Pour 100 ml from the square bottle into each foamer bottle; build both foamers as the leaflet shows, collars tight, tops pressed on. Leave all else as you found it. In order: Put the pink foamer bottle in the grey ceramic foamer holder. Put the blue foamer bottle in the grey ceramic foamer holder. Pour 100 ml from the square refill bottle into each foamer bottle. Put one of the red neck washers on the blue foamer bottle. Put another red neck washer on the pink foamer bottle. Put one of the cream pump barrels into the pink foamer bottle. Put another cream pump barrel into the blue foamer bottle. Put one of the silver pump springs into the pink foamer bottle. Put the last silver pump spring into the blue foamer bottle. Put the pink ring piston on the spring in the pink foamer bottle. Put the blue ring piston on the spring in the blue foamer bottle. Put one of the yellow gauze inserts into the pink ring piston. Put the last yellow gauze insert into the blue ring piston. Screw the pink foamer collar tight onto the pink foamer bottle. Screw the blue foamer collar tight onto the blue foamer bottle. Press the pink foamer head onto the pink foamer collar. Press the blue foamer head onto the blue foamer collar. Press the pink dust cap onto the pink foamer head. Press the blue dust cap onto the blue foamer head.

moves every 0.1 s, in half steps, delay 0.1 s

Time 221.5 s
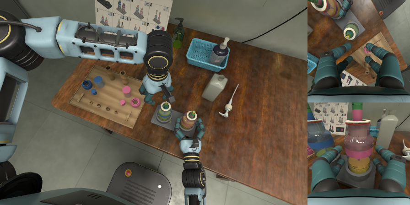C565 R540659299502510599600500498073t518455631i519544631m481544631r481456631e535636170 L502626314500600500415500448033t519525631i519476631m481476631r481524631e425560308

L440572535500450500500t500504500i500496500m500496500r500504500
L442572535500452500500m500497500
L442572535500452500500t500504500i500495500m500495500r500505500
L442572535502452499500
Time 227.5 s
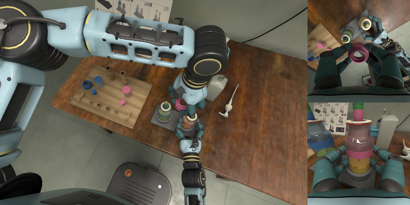C565 R540659299502510599600500498051t518468630i519535631m481535631r481467631e535636170 L527607297499600500563500422027t519521629i519478630m481478630r481522631e452549298

L531544478501486498500e534512488
L521564485
L510572491
L503568495
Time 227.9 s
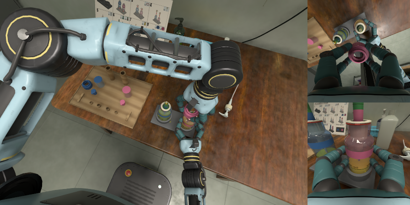C565 R540659299502510599600500498051t519468630i519535631m481535631r481467631e535636170 L533615294499600500570501429027t519521629i519478630m481478630r481522631e457552297

L499556496
L498536499
hold
hold
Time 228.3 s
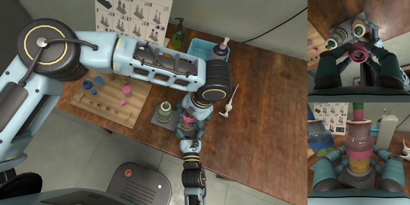C565 R540659299502510599600500498051t518468630i519535631m481535631r481467631e535636170 L533624293500600500570500428027t519521629i519478630m481478630r481522631e458555298

hold
hold
hold
hold
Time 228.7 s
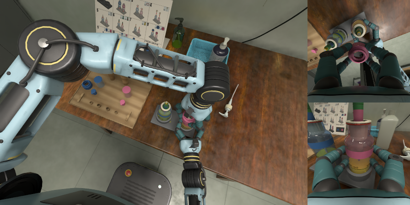C565 R540659299502510599600500498051t518468630i519535631m481535631r481467631e535636170 L533624293500600500570500428027t519521629i519478630m481478630r481522631e458555298

L514498510501500502500
L528500523
L540504534503500503500
L538510535503500503500t499480492i501535481m501536481r501465481
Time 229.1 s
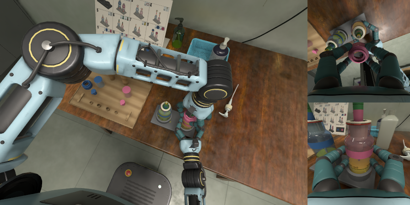C565 R540659299502510599600500498051t518468630i519535631m481535631r481467631e535636170 L536624296499600500570501428027t519521629i519478630m481478630r481522631e462557296

L527522525
L512532513
L503542503e511518497
L500544500
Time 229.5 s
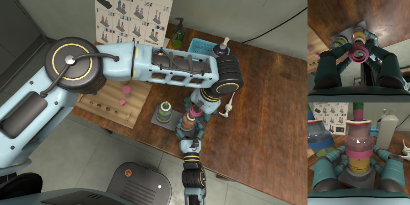C565 R540659299502510599600500498051t518468630i519535631m481535631r481467631e535636170 L540628300497600501570503428026t519521629i519478630m481478630r481522631e467562294

L498540499
L498534499503500497500
L497522497511500495500
L496512493519500488500
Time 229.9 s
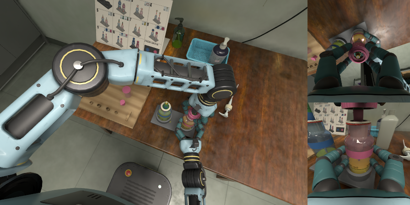C565 R540659299502510599600500498051t518468630i519535631m481535631r481467631e535636170 L540635300498600502570503429026t519521629i519478630m481478630r481522631e467564294

L493502490527500486500
L493498490526502484500
L493498492517502488500
hold
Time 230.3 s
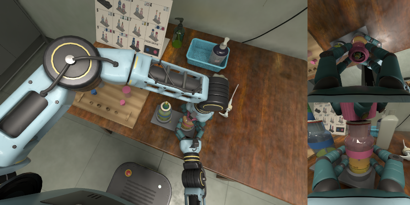C565 R540659299502510599600500498051t518468630i519535631m481535631r481467631e535636170 L540636299507598518570508429026t519521629i519478630m481478630r481522631e464559295

hold
hold
hold
hold
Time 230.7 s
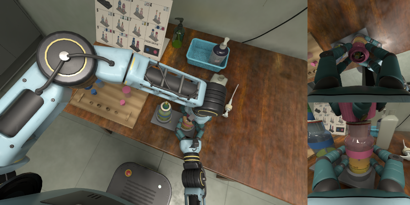C565 R540659299502510599600500498051t518468630i519535631m481535631r481467631e535636170 L540636299507598518570508429026t519521629i519478630m481478630r481522631e463558295

hold
L498498499502500499500t499481493i501535482m501536481r501465481
hold
hold
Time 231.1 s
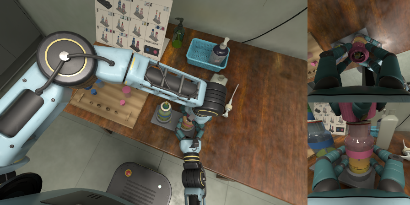C565 R540659299502510599600500498051t518468630i519535631m481535631r481467631e535636170 L540636299507598519570508429027t519521630i519478630m481478630r481522631e463558295

hold
L498502501
L496506501
L496510499500498500500
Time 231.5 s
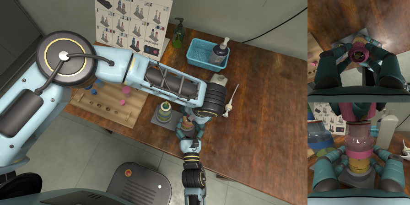C565 R540659299502510599600500498051t518468630i519535631m481535631r481467631e535636170 L540636299507598519570508429027t519521630i519478630m481478630r481522631e463558295

L498508499
hold
L501502502
hold
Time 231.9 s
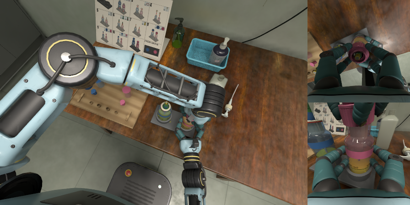C565 R540659299502510599600500498051t518468630i519535631m481535631r481467631e535636170 L540638299507598519570508430027t519521630i519478630m481478630r481522631e464559295

L499500502
L499500502498500501500
L499502502495500504500
L501502502489500505500
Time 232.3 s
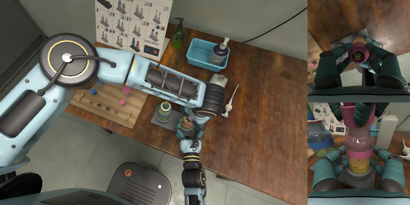C565 R540659299502510599600500498051t518468630i519535631m481535631r481467631e535636170 L540638300507598518570508429027t519521630i519478630m481478630r481522631e464560295

L501502502486500508500
L501502504482500510500
L501502504482500510500
L501504502484500509500
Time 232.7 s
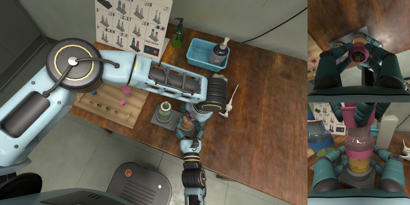C565 R540659299502510599600500498051t518468630i519535631m481535631r481467631e535636170 L540639300502600509570506429027t519521630i519478630m481478630r481522631e466564295

L500506500487500506500i501535481m501536480r501465481
L498508501491500505500
L498508499e509508495
L498508499i501534482m501535481r501465481e507502496
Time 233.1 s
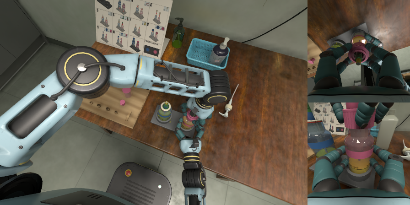C565 R540659299502510599600500498051t518468630i519535631m481535631r481467631e535636170 L540640301498600502570503429027t519521630i519478630m481478630r481522631e467567294

hold
hold
Li501535482m501535481r501465481
Li501535482m501535481r501465481
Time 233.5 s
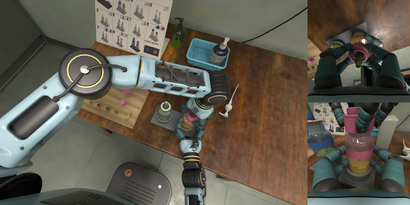C565 R540659299502510599600500498051t519468630i519535631m481535631r481467631e535636170 L540641300497600501570503429027t519521630i519478630m481478630r481522631e468567294

Li501535482m501535481r501465481
L498498499500522500500i501535482m501535481r501465481
L498500499500566500500t499481494i501535482m501535481r501465481
L498502499499608502500i501535482m501535481r501465481
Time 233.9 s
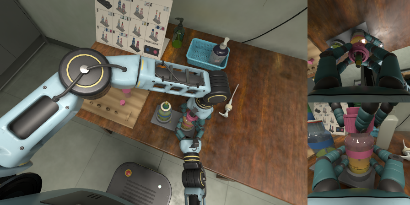C565 R540659299502510599600500498051t519468630i519535631m481535631r481467631e535636170 L540641301498600501565502424027t519521630i519478630m481478630r481522631e467567294

L498502499499632502500i501534482m501535481r501465481
L498504501497640503500i501534482m501535481r501465481
L498504501497642503500i501534482m501535481r501465481
L498502501497642503500i501534482m501535481r501465481
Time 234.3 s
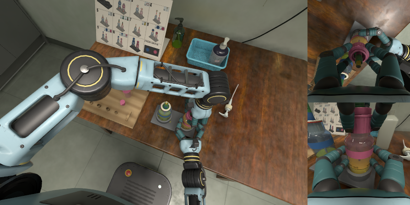C565 R540659299502510599600500498051t519468630i519535631m481535631r481467631e535636170 L540641301498600502496501400027t519522630i519478630m481478630r481522631e467570295

L498502499499642502500i501534482m501535481r501465481
L498502499497640503500t499480493i501534482m501535481r501464481
L498502499497640503500i501534482m501535481r501464481
L498502501497642503500i501534482m501535481r501464481
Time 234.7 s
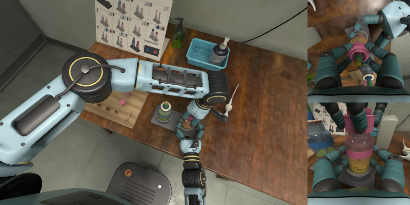C565 R540659299502510599600500498051t519468630i519535631m481535631r481467631e535636170 L540641300498600502423499436027t519522630i519478630m481478630r481522631e466573295

L498502499497642503500i501534482m501535481r501464481
L498502499497642503500i501534482m501535481r501464481
L498502499497642503500i501534482m501535481r501464480
L498500499497642503500i501534482m501535481r501464480
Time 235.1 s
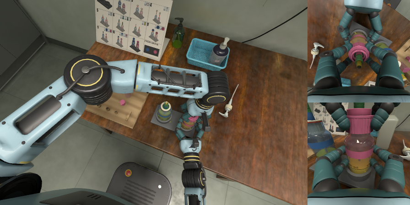C565 R540659299502510599600500498051t519468630i519535631m481535631r481467631e535636170 L540641301498600501401498514027t519522630i519479630m481478630r481522631e466575296

L498500499497642503500i501534482m501535481r501464480
L498502499499642502500i501534482m501535481r501464480
L498502499499642502500i501534482m501535481r501464480
L498500499497642503500i501534482m501535481r501464480
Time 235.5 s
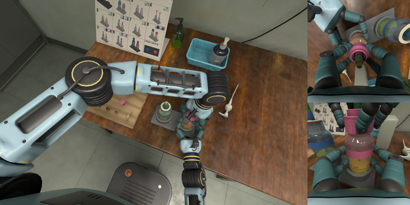C565 R540659299502510599600500498051t519468630i519535631m481535631r481467631e535636170 L540641300498600502445498583027t519522630i519479630m481478630r481522631e465577296

L498500501497642503500i501534482m501535481r501464480
L498502501497642503500i501534482m501535481r501464480
L498502499499642502500i501534482m501535481r501464480
L498502499499642502500i501534482m501535481r501464480
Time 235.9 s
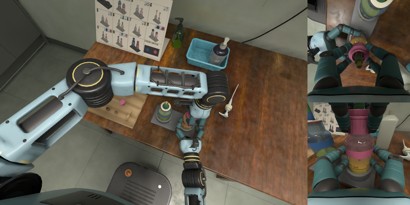C565 R540659299502510599600501498051t519468630i519535631m481535631r481467631e535636170 L540642301498600501525499597027t519522630i519479630m481478630r481522631e465578296

L498500499499640502500i501534482m501535481r501464480
L498500501497620503500t500489497i501520493m501521492r501479492
L498500501499576502500t500499500i500502500m500502500r500498500
Lt500502500i500498500m500498500r500502500
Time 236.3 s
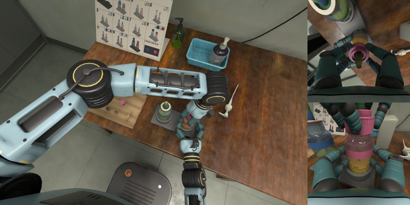C565 R540659299502510599600501498051t519468630i519535631m481535631r481467631e535636170 L540642301498600501586501552028t519522630i519478630m481478630r481523631e465579296

Lt500504500i500497500m500497500r500504500
L498500499500502500500t500507500i500494500m500494500r500507500
L498500499t499508500i500493500m500493500r500508500
Lt499505500m500493500r500505500
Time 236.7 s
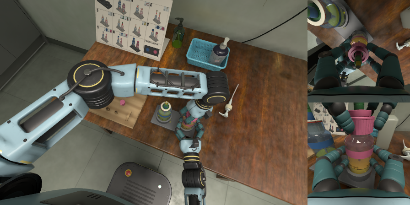C565 R540659299502510599600500498051t519468630i519535631m481535631r481467631e535636170 L540642301497600502590502544038t519528631i519473631m481473630r481528631e465579296

L498496499i500497500m500497500r500502500
L498494499502478499500
L498492499502434499500
L498494499504392499500
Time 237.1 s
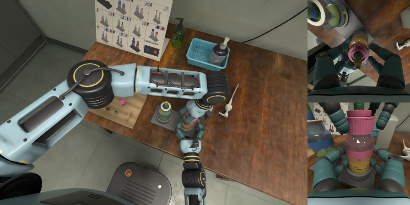C565 R540659299502510599600500498051t519468630i519535631m481535631r481467631e535636170 L540641301497600502587501549046t518531630i519469631m481469630r481531631e465579296

L498498499503368497500
L499500498503360497500
L498500499503360497500
L498498499503358497500
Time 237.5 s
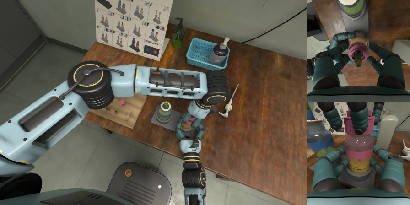C565 R540659299502510599600500498051t519468630i519535631m481535631r481467631e535636170 L540641301498600502529499596046t518531630i519469631m481469630r481531631e465581296

L498498499503358497500
L498498499503358497500
L498500499501360498500
L498500499504360499500
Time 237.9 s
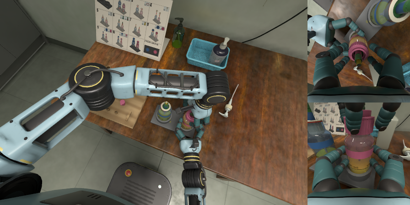C565 R540659299502510599600500498051t519468630i519535631m481535631r481467631e535636170 L540641301498600502440497580046t518531630i519469631m481469630r481531631e465582296

L498498499503358497500
L499498498503358497500
L498500499503358497500
L498500499503358497500
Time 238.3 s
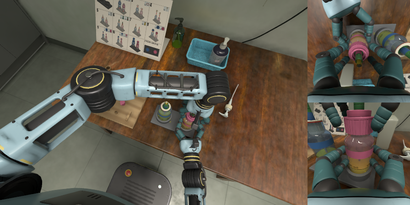C565 R540659299502510599600500498051t519468630i519535631m481535631r481467631e535636170 L540641301498600502402497519046t518531630i519469631m481469630r481531631e465585295

L498500499503358497500
L498498499503360497500
L498498499503360497500
L498498499503360497500
